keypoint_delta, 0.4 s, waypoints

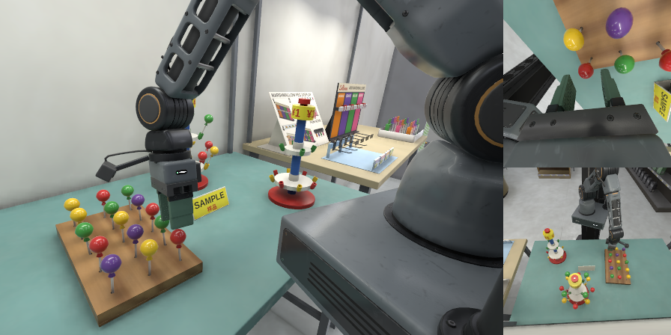R -117 250 413, 12 98 -18, -56 21 80, 44. Base. Camera 365, 2 34 94, 100 -7 0

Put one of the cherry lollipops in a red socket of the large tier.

R506540491499500499499501498 B500500500
